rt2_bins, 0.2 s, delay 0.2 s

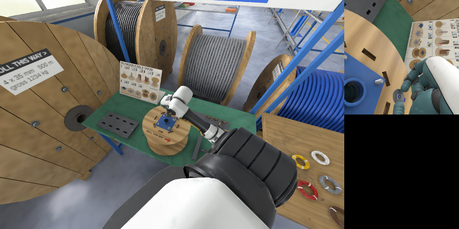R 421 -352 999, 7 -23 -97, 96 28 0, 9, tips 18 29 107, 18 62 108, 6 44 68, -10 41 60, -21 40 54. Base. Head -41 51. Camera 45 -55 1546, 48 -41 -78, -66 -76 0

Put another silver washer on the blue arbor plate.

0 128 128 128 128 128 128 240 128 128 128 128 128 128 128 128 128 128 128 128 128 128 128 119 120 138 128 128
